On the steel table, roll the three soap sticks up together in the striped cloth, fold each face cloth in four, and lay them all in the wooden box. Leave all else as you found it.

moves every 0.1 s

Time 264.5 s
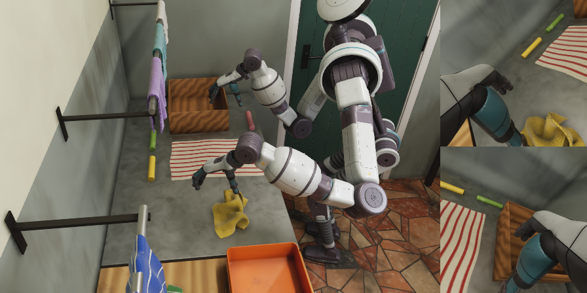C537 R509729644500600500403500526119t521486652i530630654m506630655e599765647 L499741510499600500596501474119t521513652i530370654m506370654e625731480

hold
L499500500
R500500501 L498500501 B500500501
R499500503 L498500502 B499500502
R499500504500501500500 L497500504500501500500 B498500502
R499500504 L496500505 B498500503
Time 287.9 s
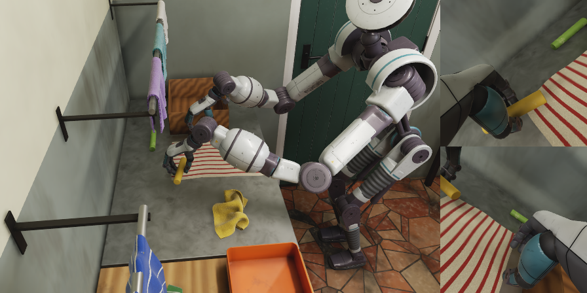C537 R476753624499600500401499489048t521524653i530592655m505592655e582752688 L461755555499600500600501491025t522465653i530420655m506419654e590735513

R454501501500501501500 L537500519500497499500
R453502499500501500500 L539500524500496499500e519516494
R452502499 L540501527500496499500
R452502498e474470492 L541502531500497499500
R454502498e473466497 L540501533500497499500
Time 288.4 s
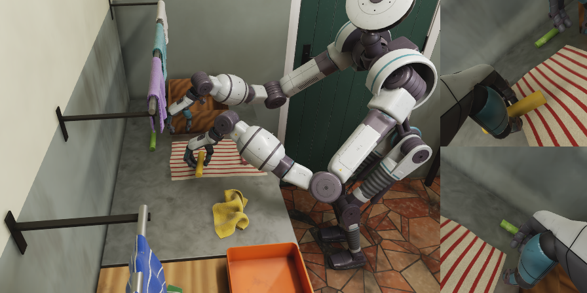C537 R451754624501600500400501490048t521524653i530592655m505592655e568739681 L482755567499600500600501498025t522465653i530420655m506419654e600744510

R456502500500500501500e476468492 L539501534500497499500
R459503499e480472484 L537502534500497499500
R464504498 L533502531500497498500
R468504499 L530501528500497498500
R474505500 L526502527500497499500
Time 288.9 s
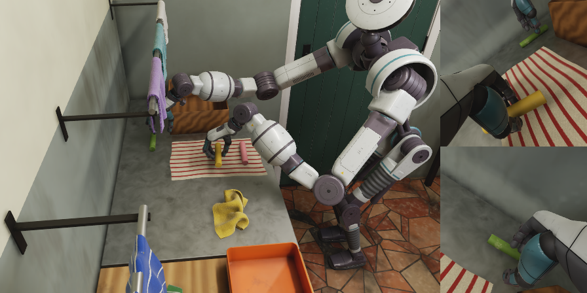C537 R430755624501600500400501490048t521524653i530592655m505592655e557723674 L501756583500600500600500504025t522465653i530420655m506419654e606751515

R479505501 L523503525500497499500
R482507502 L520504524500497499500
R484508502 L519506523500497500500
R486509501 L517508521500498500500
R490509501 L514508516500498499500
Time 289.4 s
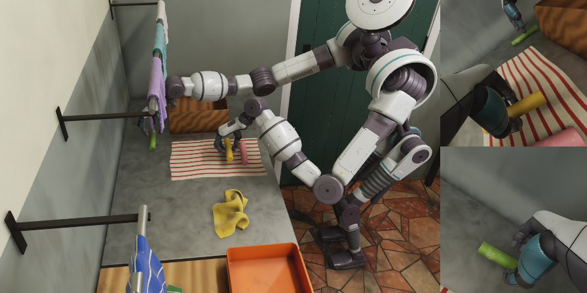C537 R420759625501600499400501490048t521524653i530592655m505592655e553714667 L512759596499600500600501509025t522465653i530420655m506419654e609757522

R494507501 L508507510
R497505501 L504507505
R499504500 L501507502
R500503499 L500507500
R500503499 L500506500e502499496
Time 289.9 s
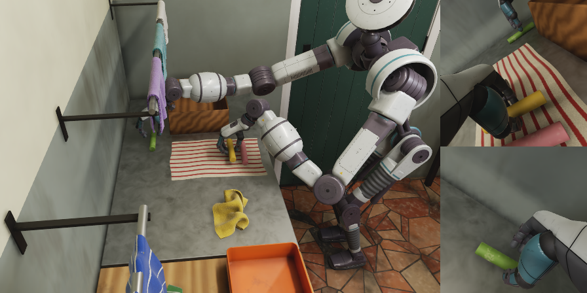C537 R419762625500600500400500490048t521524653i530592655m505592655e552712666 L514762598500600500599500510025t522465653i530420655m506419654e610759524

R500503500 L500506500
L500505500
R501502500 L500504500
L500501500
L500500500
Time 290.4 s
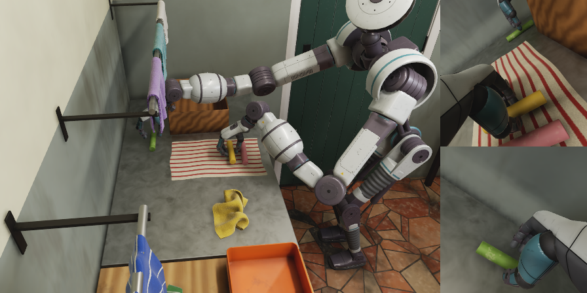C537 R419763625500600500400500490048t521524653i530592655m505592655e552713666 L514765598500600500600500510025t522465653i530420655m506419654e611759523

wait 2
R500501500t500503500i500497500m500497500 L500500500
R500503500t500505499m500498499 L500501500
R500505500t500502500i500499500m500498500 L500502500
R500507500i500499500 L500503500
R500507500 L501503500
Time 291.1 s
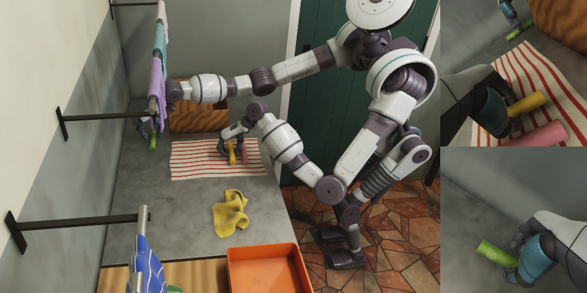C537 R419765625500600500400500490043t521526653i530590655m505589655e553713665 L514766598500600500600500510025t522465653i530420655m506419654e611759523

R500508500 L501503500
R500507500 L500502500
R500506500 L500502500
R500505500 L500502500
R500504500
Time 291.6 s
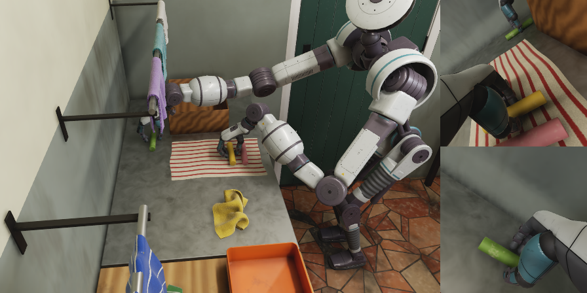C537 R419768625500600500400500490043t521526653i530589655m505589655e553714665 L514767598500600500600500510025t522465653i530420655m506419654e612760523

hold
L501500500
hold
L500500500
Rt500502500i500498500m500498500 Lt500495499i500505498m500502499
